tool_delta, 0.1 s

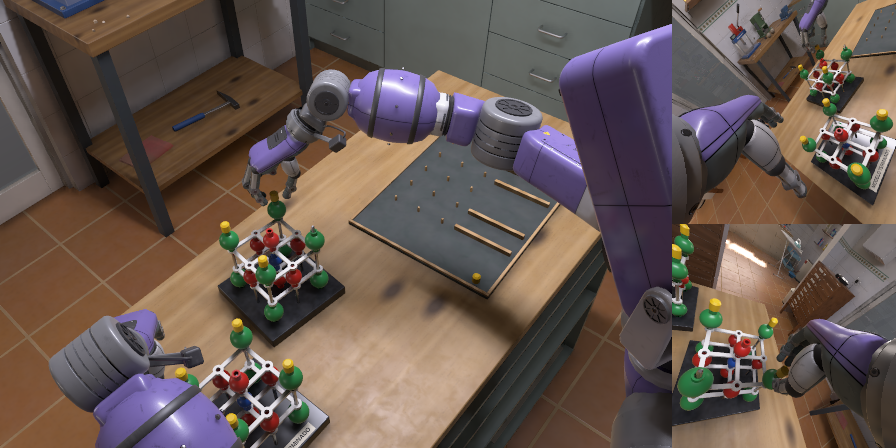R -157 778 812, -7 100 1, -98 -7 -20, 28, tips 15 26 124, 24 68 126, 7 69 126, -10 40 65. L -271 701 410, 0 100 0, 30 0 -95, 96, tips 15 12 123, 21 -106 124, 4 -106 125, -13 -107 122. Base. Camera 978, -4 73 68, 100 6 0

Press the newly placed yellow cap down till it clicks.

R515502496505514500500t500500500i500500500m500500500r500500500 L500500500
